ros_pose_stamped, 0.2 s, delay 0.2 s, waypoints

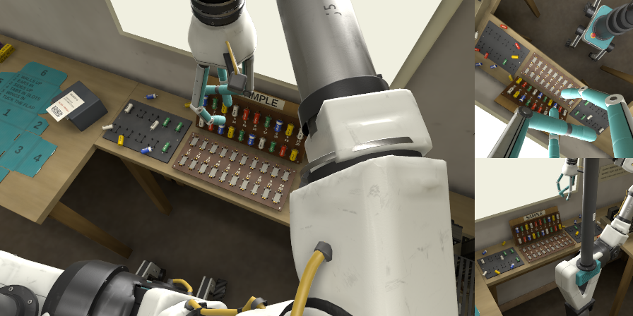R 400 -236 436, 4 -1 -100, 4 100 -1, 49, tips 0 53 154, 17 10 199, -17 10 199. Base. Camera 95 -334 873, 45 13 -88, 24 -97 -2
pose: {position: {x: 0.3998, y: -0.2359, z: 0.4359}, orientation: {x: 0.022, y: 1.000, z: -0.006, w: 0.021}}
gripper: {position: 0.0490}
thumb: {thumb_x: 0.0000, thumb_y: 0.0530, thumb_z: 0.1544}
index: {index_x: 0.0172, index_y: 0.0099, index_z: 0.1995}
middle: {middle_x: -0.0172, middle_y: 0.0099, middle_z: 0.1995}
base: {forward: 0.0000, left: 0.0000, turn_left: 0.000}

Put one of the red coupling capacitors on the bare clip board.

pose: {position: {x: 0.3976, y: -0.3499, z: 0.4259}, orientation: {x: 0.083, y: 0.993, z: -0.020, w: 0.078}}
gripper: {position: 0.0486}
thumb: {thumb_x: 0.0000, thumb_y: 0.0531, thumb_z: 0.1542}
index: {index_x: 0.0173, index_y: 0.0098, index_z: 0.1999}
middle: {middle_x: -0.0173, middle_y: 0.0098, middle_z: 0.1999}
base: {forward: 0.0000, left: 0.0002, turn_left: 0.000}
